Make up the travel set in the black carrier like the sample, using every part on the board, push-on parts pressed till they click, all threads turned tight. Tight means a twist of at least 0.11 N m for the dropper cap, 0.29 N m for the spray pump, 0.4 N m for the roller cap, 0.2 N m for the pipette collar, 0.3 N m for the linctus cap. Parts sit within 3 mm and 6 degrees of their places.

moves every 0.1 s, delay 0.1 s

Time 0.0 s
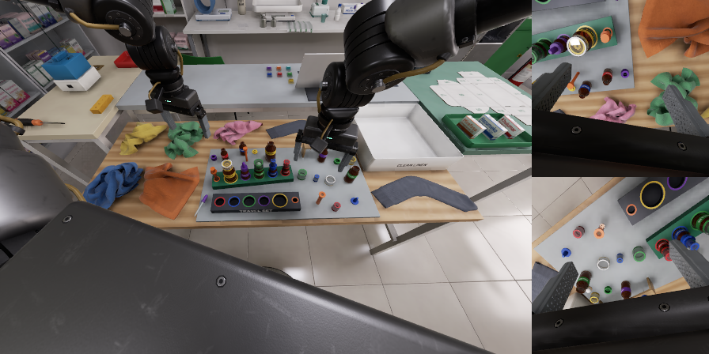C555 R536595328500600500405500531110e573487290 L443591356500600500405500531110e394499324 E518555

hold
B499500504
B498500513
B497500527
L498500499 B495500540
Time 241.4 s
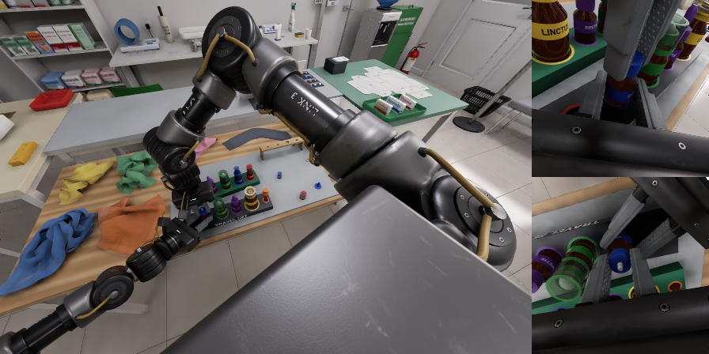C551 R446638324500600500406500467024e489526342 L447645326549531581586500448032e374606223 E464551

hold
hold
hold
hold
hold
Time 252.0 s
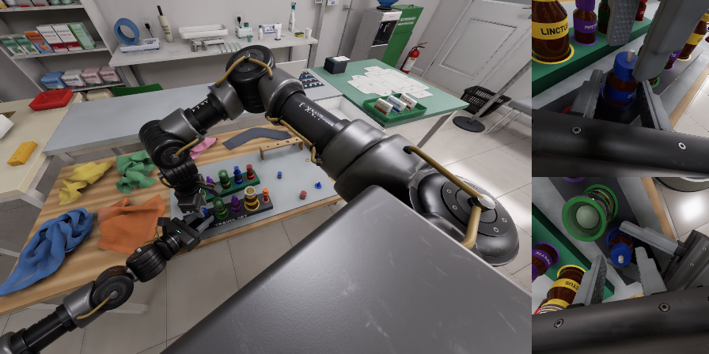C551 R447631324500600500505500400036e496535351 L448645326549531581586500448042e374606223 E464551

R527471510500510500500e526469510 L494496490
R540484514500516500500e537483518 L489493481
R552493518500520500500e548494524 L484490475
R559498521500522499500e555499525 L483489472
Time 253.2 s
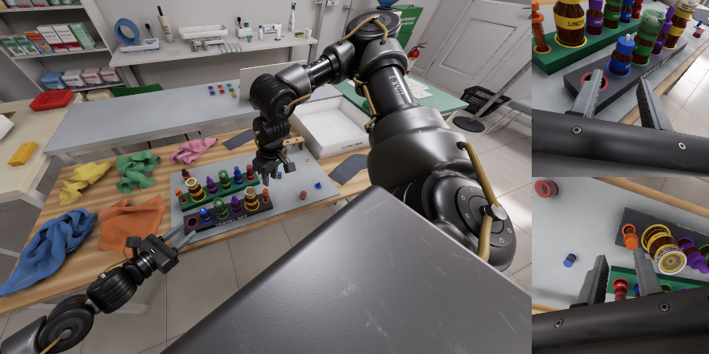C551 R510621348500600500430500429031e567530366 L437639310549531581586500448042e365599206 E464551

R562500523500523499500
R562500523500523499500
R562500523500523500500
R560501521501523500500
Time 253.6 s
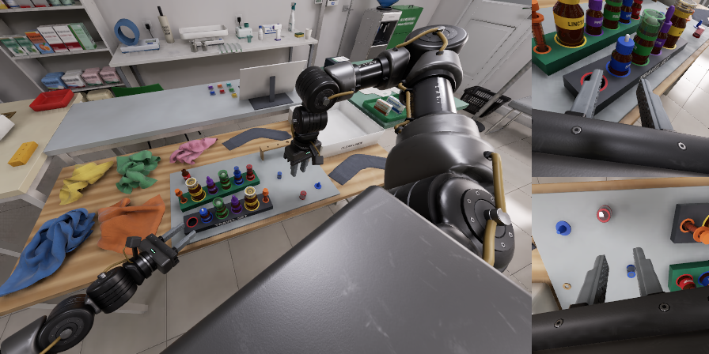C551 R536621357500600500410500456031e597536356 L437639310549531581586500448042e365599206 E464551

R551507518501520499500
R539515514500516499500
R524524510500509499500
R512531506
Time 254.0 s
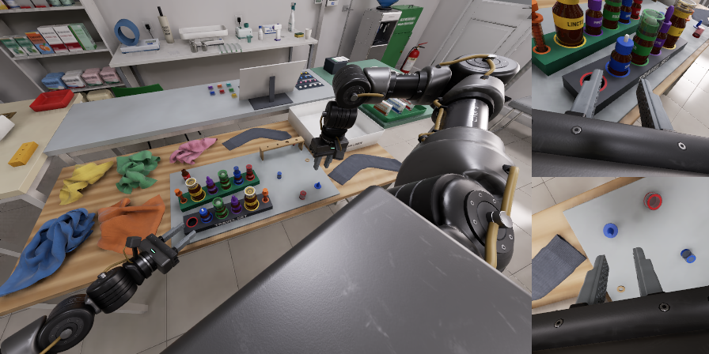C551 R555625364500600499402500481031e611544347 L437639310549531582586500448042e365599206 E464551

R504534503e496506503
R501535500e495505505
R500531500
R500527500
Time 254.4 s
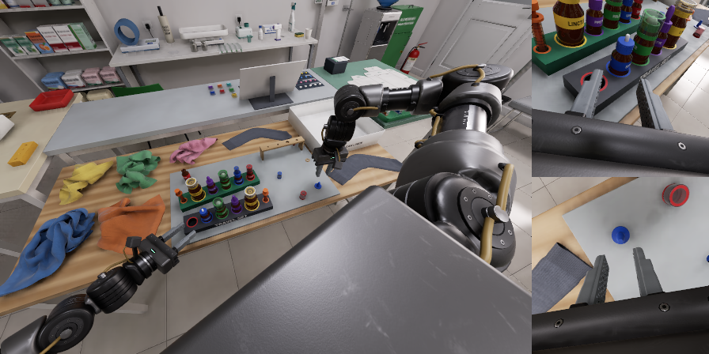C551 R557637365501600500402500482031e610546348 L437639310549531581586500448042e365599206 E464551

R500516500
hold
L500500499
hold
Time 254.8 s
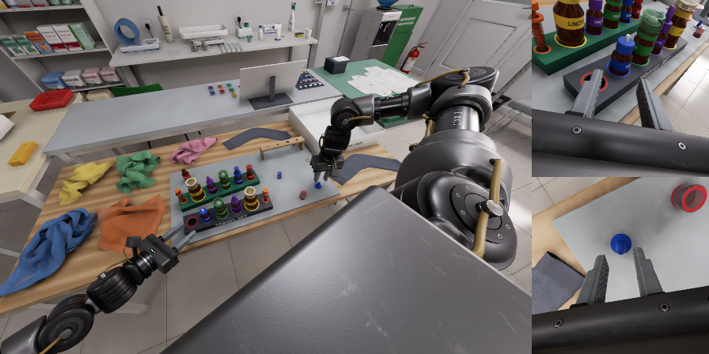C551 R557645365501600500402501482031e608548350 L437639310549531581586500448042e365599206 E464551

R500500500
R500505500
R500514500500501500500e498508501 Le500500499
R499520499e497510502
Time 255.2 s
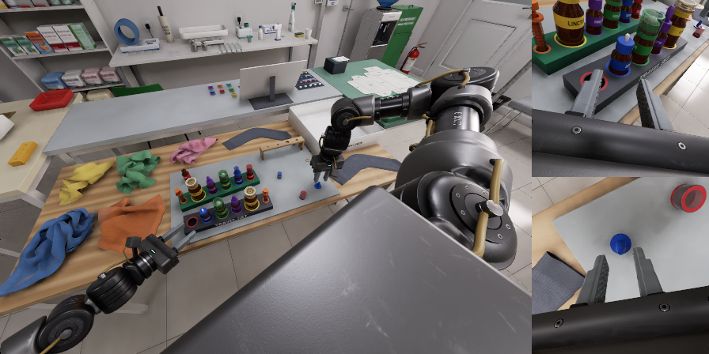C551 R557646365500600500402500482031e608549350 L437639309549531581586500448042e365599206 E464551

R499522499
R499516500500500501500
hold
hold
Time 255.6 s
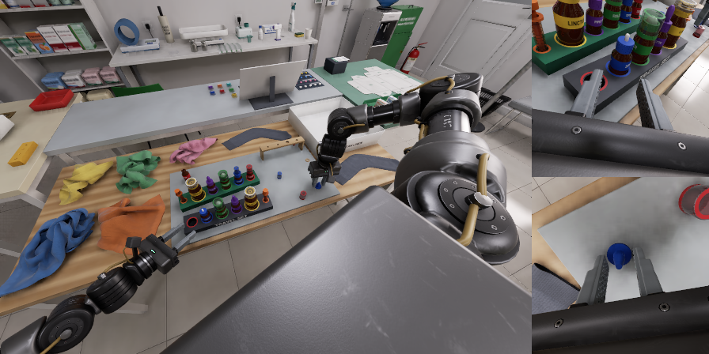C551 R557654365500600500402500483031e607552351 L438639309549531581586500448042e365599206 E464551

hold
R500500499500500500469
R500500500
R500500500
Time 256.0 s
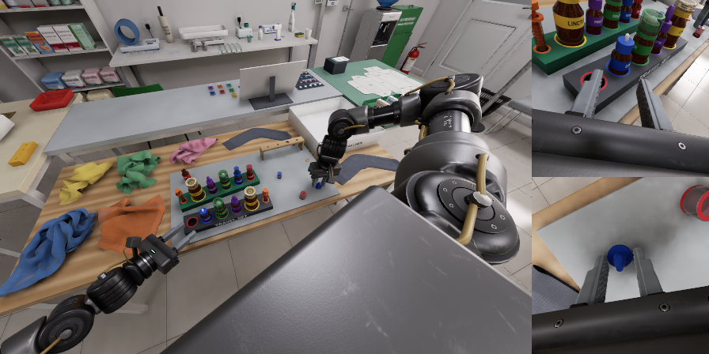C551 R557654365500600500402500483020e607552351 L437639309549531581586500448042e365599206 E464551

hold
hold
hold
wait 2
R500485500
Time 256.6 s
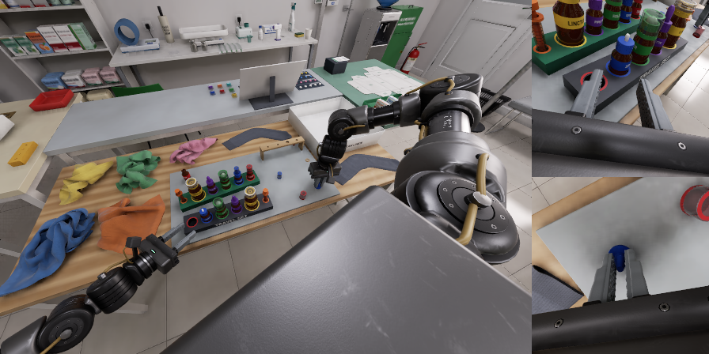C551 R557654365500600500402500483013e607552351 L437639309549531581586500448042e365599206 E464551

R500469500
R500450500
R499443499
R497447498
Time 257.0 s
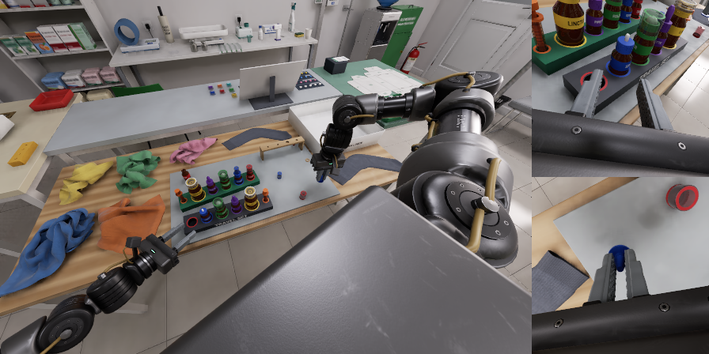C551 R557639365499600500402499483013e610549348 L437639310549531581586500448042e365599206 E464551

R493457497e499485500
R486467495500496499500e489480507
R473477491500487499500e479476515
R458487485500479499500
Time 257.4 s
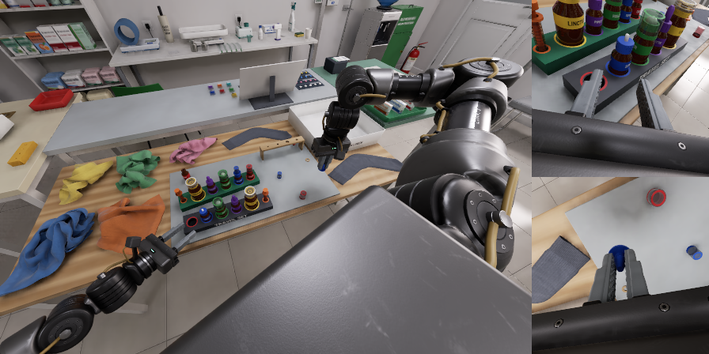C551 R550622363500600501403500475013e607540350 L437639310549531582586500448042e365599206 E464551

R446495481500474500500
R438498478499471500500
R436500477499471500500
R435500477500471501500e426484523
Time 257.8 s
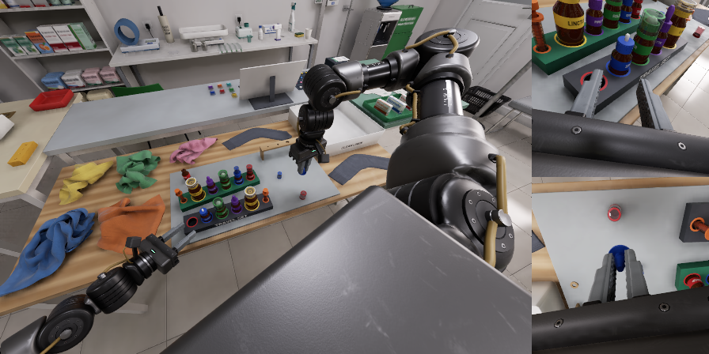C551 R530620355501600500417501444013e590534359 L438639309549531582586500448042e365599206 E464551

R435500477500472501500
R436500476499472501500
R436500476499471501500
R436500477500471500500e425493498
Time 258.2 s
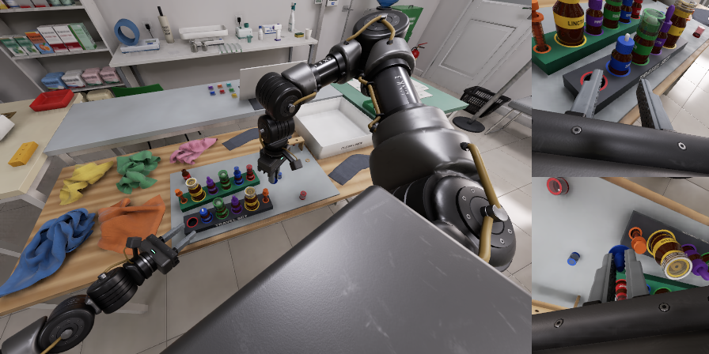C551 R501621344500600500451500413013e552529367 L438640309549531582586500448042e365599206 E464551

R436500477500472500500
R436499477500472500500
R436499477500471501500
R437500478500472501500e438498479
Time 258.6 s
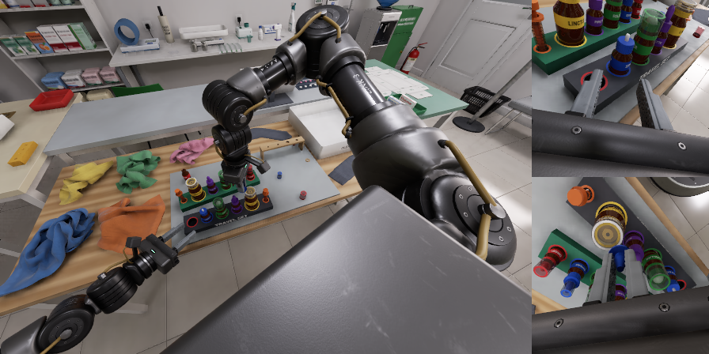C551 R478620336501600500484500401013e529527364 L438639310549531582586500448042e365599206 E464551

R437500478500472501500e440497474
R441503479500473501500
R454510483500478500500
R468517489500485500500
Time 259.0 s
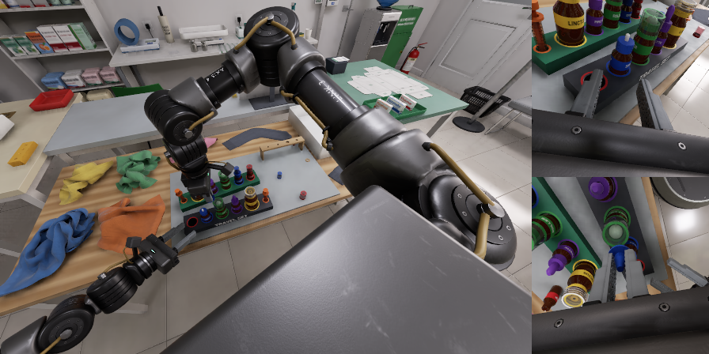C551 R451622326501600500526500404013e500528352 L438639310549531582586500448042e365599206 E464551

R483523495500493501500
R493522498
R499513500
hold
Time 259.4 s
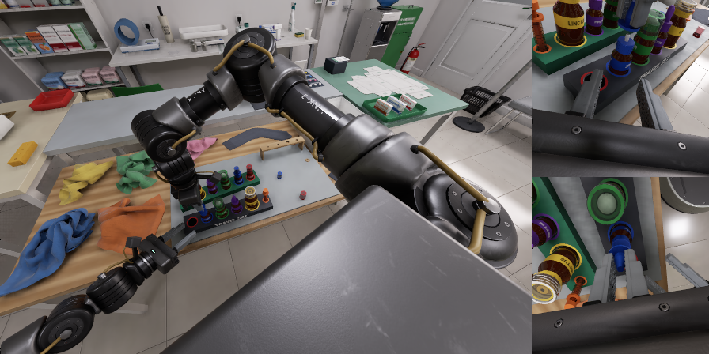C551 R446630324500600500532500405013e495534349 L438639309549531581586500448042e365599206 E464551

R501500500
hold
hold
R500502500
R500504499
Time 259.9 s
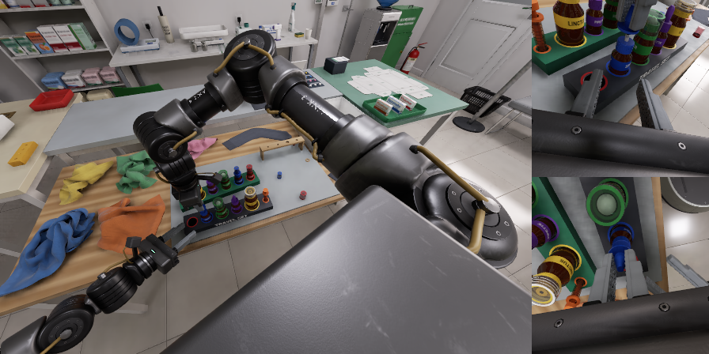C551 R446630324500600500532500405013e495534349 L438639310549531582586500448042e365599206 E464551

R501506499
R501506500
R501506500
R500506500
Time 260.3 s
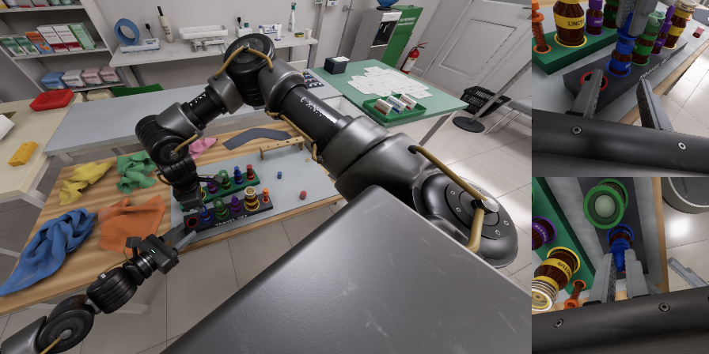C551 R446632324500600500532500405013e495536350 L438639310549531582586500448042e365599206 E464551

R500507500
R500508500
R500510500500499500500
R500512500
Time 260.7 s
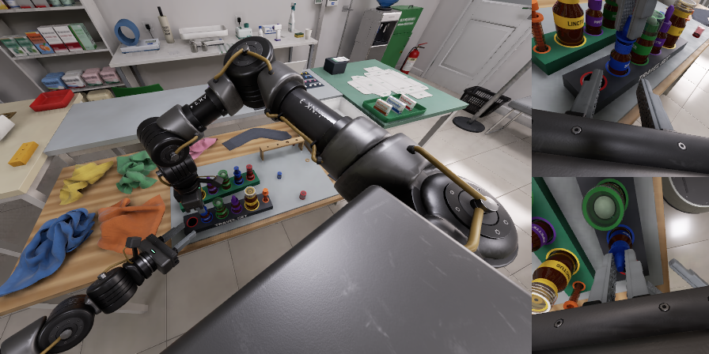C551 R446633324500600500532500405013e494537350 L437639310549531582586500448042e365599206 E464551

R500514500
R500515500
R500515500
R500515500
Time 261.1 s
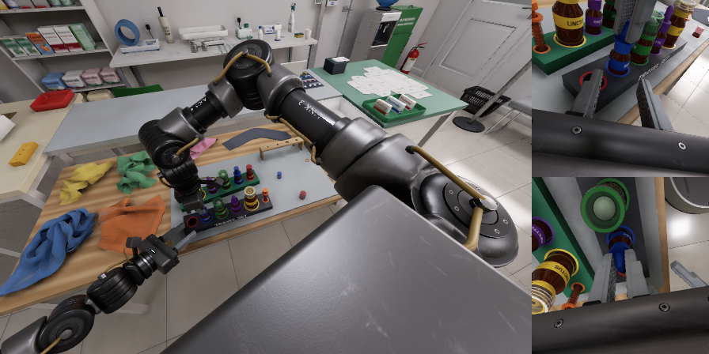C551 R446635325500600501533501406013e494538350 L437639310549531582586500448042e365599207 E464551

R500515500
hold
hold
R499501501 L499501501
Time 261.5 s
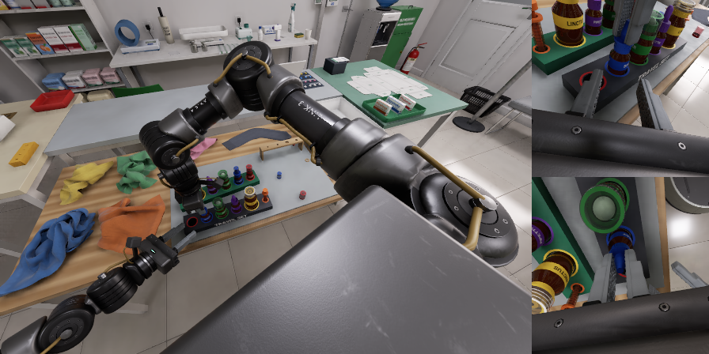C551 R446635325500600501533501406013e493538350 L437639310549531582586500448042e365599207 E464551

hold
hold
hold
hold
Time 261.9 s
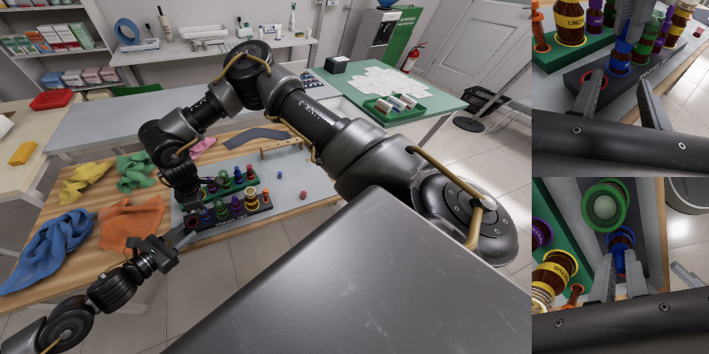C551 R446635324500600500533500406013e494538349 L438639309549531581586500448042e365599206 E464551

hold
R500501500500500500512
hold
hold
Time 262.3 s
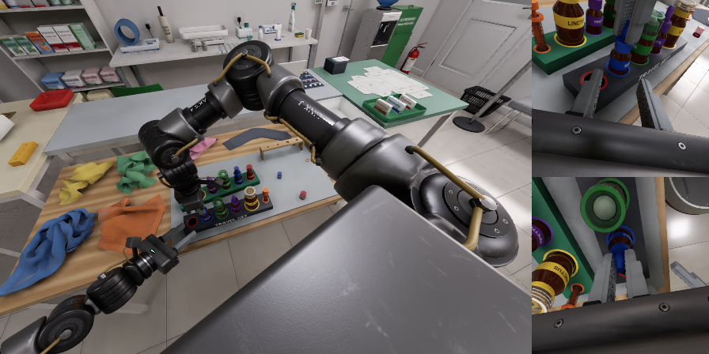C551 R446635324500600500533500406022e494538350 L437639309549531582586500448042e365599206 E464551

R501501499
R501495500
R503483501
R507474506500504500513
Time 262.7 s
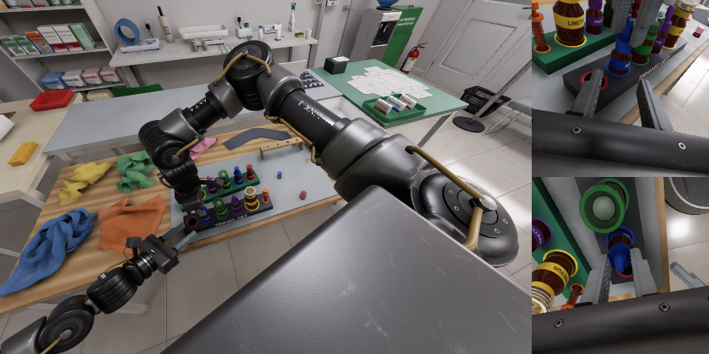C551 R446634324500600500533500406025e495536350 L438639309549531581586500448042e365599206 E464551

R516473512500510500500
R528480520500518500500
R539489529500526500500e543493523
R548497536500531500500e551498525
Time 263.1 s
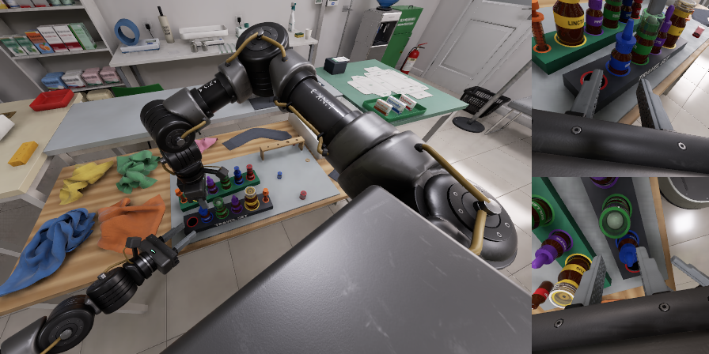C551 R452625329500600500520500402038e502531354 L438639310549531582586500448042e365599206 E464551

R552500539500533500500e558501525
R553500539500533500500e559504521
R552501538500533500500e561503517
R553500539500533500500e561503512 L500500500
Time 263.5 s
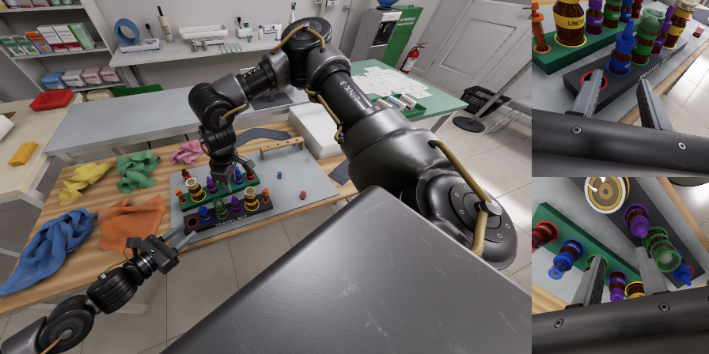C551 R475624346500600500470500405038e531532365 L437639309549531581586500448042e365599206 E464551

R553500540500534499500e561499508
R553500539500534499500e555493502
R553500539500534500500e556497499
R549501536500532500500e550501497
